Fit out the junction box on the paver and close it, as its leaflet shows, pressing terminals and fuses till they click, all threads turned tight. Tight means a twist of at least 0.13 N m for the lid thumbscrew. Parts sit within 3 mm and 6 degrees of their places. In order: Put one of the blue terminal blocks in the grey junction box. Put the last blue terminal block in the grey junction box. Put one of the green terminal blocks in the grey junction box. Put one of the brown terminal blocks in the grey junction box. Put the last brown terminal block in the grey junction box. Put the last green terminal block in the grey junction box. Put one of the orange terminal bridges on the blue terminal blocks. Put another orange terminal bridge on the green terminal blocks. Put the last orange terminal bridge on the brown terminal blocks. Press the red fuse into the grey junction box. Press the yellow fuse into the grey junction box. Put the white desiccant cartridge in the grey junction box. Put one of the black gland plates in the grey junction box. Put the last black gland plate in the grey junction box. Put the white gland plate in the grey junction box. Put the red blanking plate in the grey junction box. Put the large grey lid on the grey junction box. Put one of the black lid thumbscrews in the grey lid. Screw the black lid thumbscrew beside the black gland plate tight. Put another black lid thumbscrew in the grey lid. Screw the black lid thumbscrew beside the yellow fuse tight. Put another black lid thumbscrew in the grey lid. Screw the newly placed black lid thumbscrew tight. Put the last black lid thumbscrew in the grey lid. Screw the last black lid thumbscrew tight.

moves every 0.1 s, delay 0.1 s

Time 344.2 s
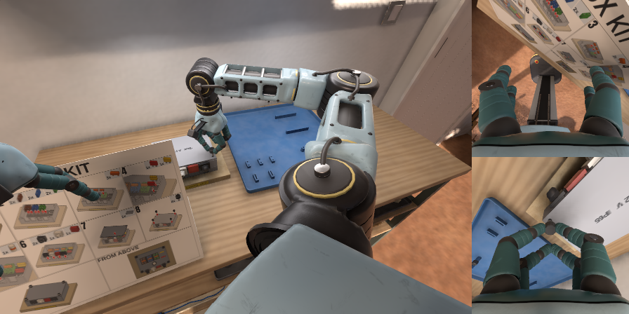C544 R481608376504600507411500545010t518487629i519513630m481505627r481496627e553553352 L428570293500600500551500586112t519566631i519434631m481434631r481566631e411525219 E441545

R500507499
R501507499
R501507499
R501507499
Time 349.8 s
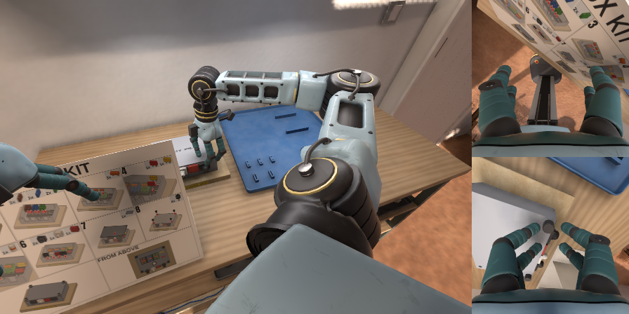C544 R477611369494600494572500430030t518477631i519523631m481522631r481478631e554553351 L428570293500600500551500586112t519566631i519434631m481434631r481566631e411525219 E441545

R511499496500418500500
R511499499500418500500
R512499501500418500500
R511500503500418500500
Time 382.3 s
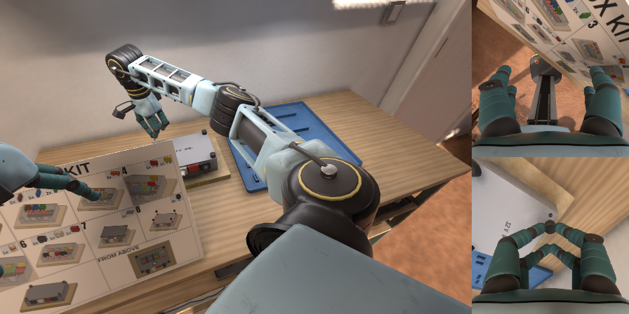C544 R434605391506600506421500562010t519487629i519513630m481504627r481495627e498562352 L429570292500600500551500586112t519566631i519434631m481434631r481566631e411525219 E441545

R499504496
R499505496
R499506497
R500506497i500456463
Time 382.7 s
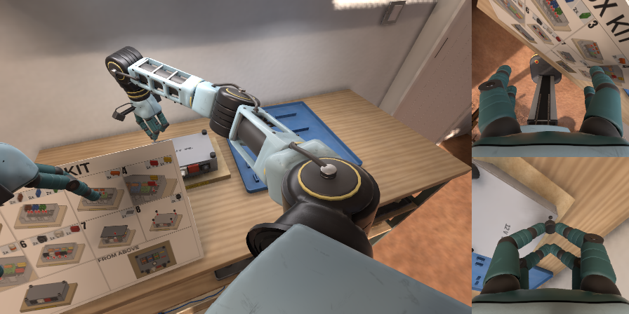C544 R433607391506600506421500562010t519487629i519513630m481504627r481495627e498563351 L429570292500600500551500586112t519566631i519434631m481434631r481566631e411525219 E441545

R500507498
R500507498
R501507498
R501507498
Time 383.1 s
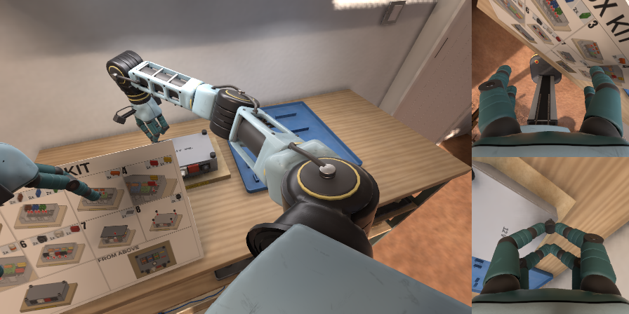C544 R433609390506600506421500562010t519487629i519513630m481504627r481495627e498564351 L429570292500600500551500586112t519566631i519434631m481434631r481566631e411525219 E441545

R501507498
R501507498
R501506499
R501504499
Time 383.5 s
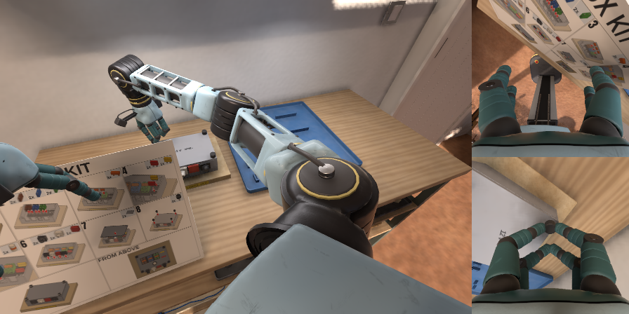C544 R433611390505600506421500562010t519487629i519513630m481504627r481495627e498565351 L429570292500600500551500586112t519566631i519434631m481434631r481566631e411525219 E441545

hold
hold
hold
R504501497500516500500
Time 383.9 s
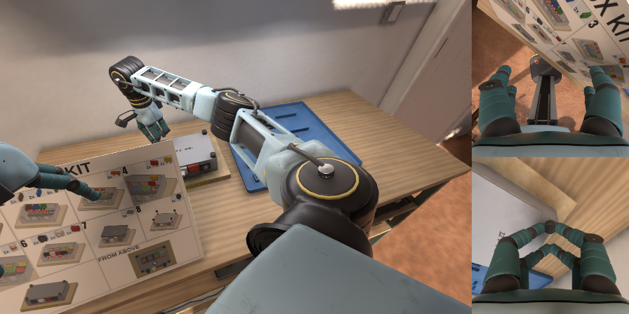C544 R433612391505600506421500562010t519486629i519513630m481504627r481495627e498565351 L429570293500600500551500586112t519566631i519434631m481434631r481566631e411525219 E441545

R505501495500534500500
R507501492500555500500
R507501489500569500500
R506501488500577499500
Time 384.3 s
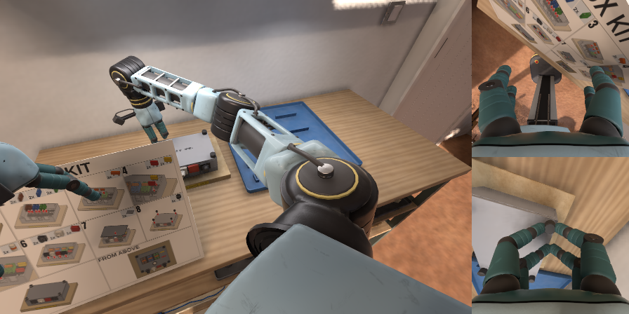C544 R434612389507600504448500585010t519486629i519513630m481504627r481495627e498565351 L429570293500600500551500586112t519566631i519434631m481434631r481566631e411525219 E441545

R504501486500580499500
R501501486500582499500
R499501486500582500500e497509497
R496501487500582500500e494510496
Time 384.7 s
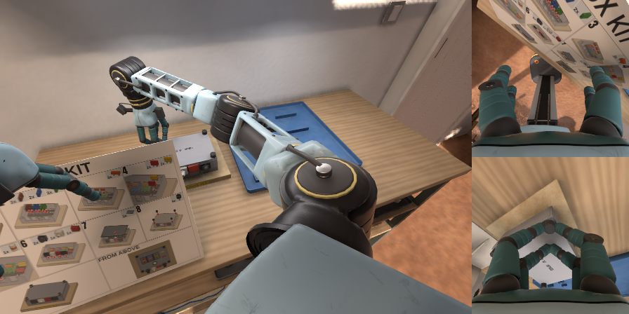C544 R435612386508600498528500596010t519486629i519513630m481504627r481495627e498567351 L429570293500600500551500586112t519566631i519434631m481434631r481566631e411525219 E441545

R494501488499582500500
R492501490499583500500
R491501492499583500500
R490501495499583500500
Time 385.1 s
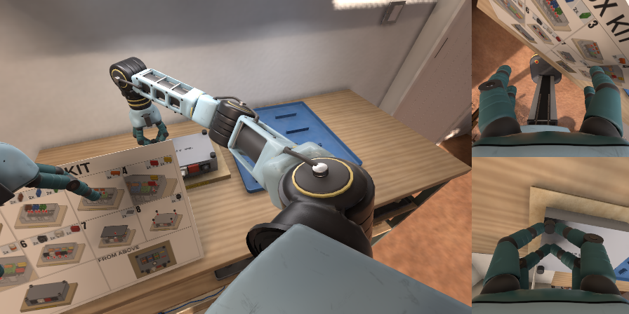C544 R432612383503600493591500541010t519486630i519512630m481504627r481495627e497569350 L429570293500600500551500586112t519566631i519434631m481434631r481566631e411525219 E441545

R490501497499582500500
R490501500499582500500
R490501502499582500500e493508494
R491501505499583500500
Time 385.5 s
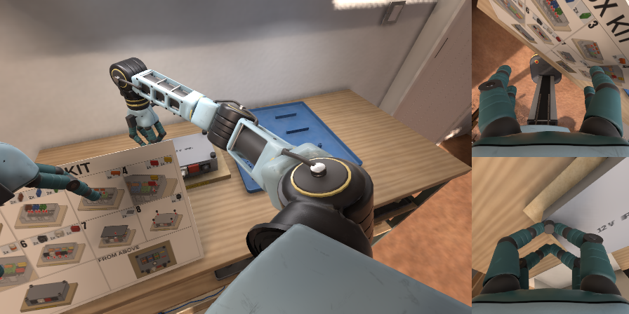C544 R429612382496600493590501457010t519485630i519512629m481504627r481495627e497571349 L429570293500600500551500586112t519566631i519434631m481434631r481566631e411525219 E441545

R493501507499583500500
R495501509499583500500
R498501510500583500500
R500501510500583500500
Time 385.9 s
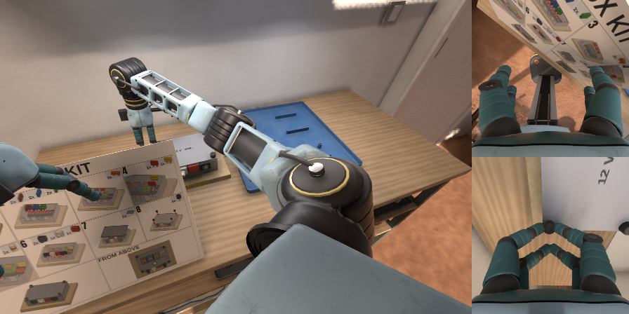C544 R426612385492600498526500403010t519485630i519512630m481504627r481495627e495573348 L429570293500600500551500586112t519566631i519434631m481434631r481566631e411525219 E441545

R503501510500583500500
R506501510500583501500
R508501509500582501500e498499500
R510501507500582500500e499497500
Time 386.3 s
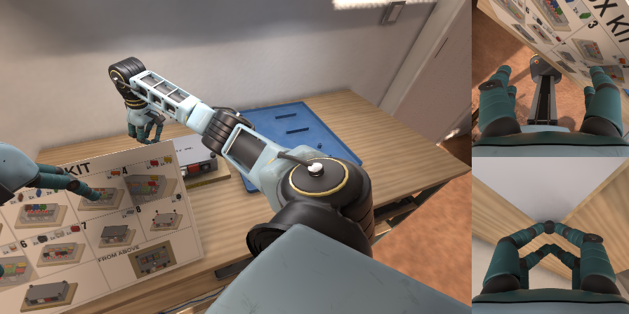C544 R427612389494600505434500424010t519486630i519512630m481504627r481495627e494574347 L429570293500600500551500586112t519566631i519434631m481434631r481566631e411525219 E441545

R512501505500581500500
R512501503500573500500
R511501501501561500500t500522490i500465475m500472480r500527481
R508501499501542500500t500508498i500486494m500490495r500510495
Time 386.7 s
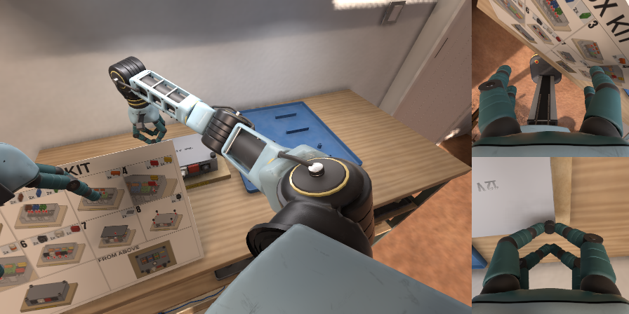C544 R429612391499600508401500486010t519486630i519512630m481504627r481495627e494573347 L429570293500600500551500586112t519566631i519434631m481434631r481566631e411525219 E441545

Rt500499500i500501500m500501500r500499500
Rt500497500i500503500m500503500r500497500
Rt500497500
hold
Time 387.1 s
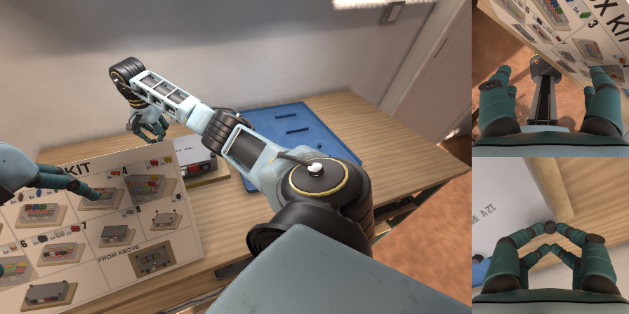C544 R431612391501600508401500513016t519484630i519516630m481507628r481492628e494574347 L429570293500600500551500586112t519566631i519434631m481434631r481566631e411525219 E441545

Rt500498500
R501500499500500500500
R500500499500497500500t500494501i500503500m500508501r500492501
R498499498500483500500t500492501i500505500m500511502r500489502
R495499498500466500500t500490502i500506501m500512503r500489503
R493498496500446500500t500491502m500509502r500492502
